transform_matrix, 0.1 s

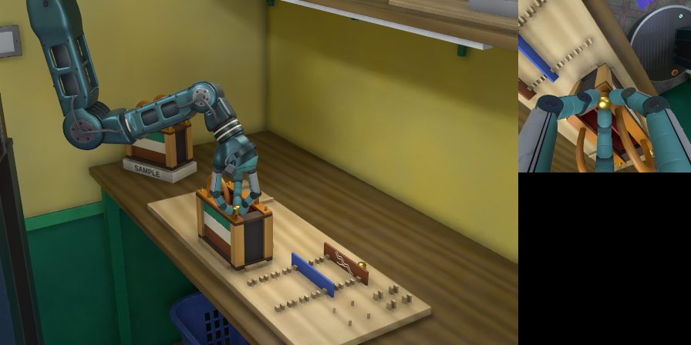R 432 -110 175, 0 0 -100, -76 65 0, 15, tips 0 -16 152, 13 8 152, -13 8 152. Base. Camera 332 -1420 813, 10 91 -39, 99 -12 -1
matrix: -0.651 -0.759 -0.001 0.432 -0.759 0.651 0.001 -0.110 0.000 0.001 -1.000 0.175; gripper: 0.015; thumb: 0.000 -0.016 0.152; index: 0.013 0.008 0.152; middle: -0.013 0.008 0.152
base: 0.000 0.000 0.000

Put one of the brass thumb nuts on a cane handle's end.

matrix: -0.657 -0.754 -0.001 0.432 -0.754 0.657 0.001 -0.110 0.000 0.001 -1.000 0.171; gripper: 0.000; thumb: 0.000 -0.009 0.149; index: 0.004 0.001 0.147; middle: -0.004 0.001 0.147
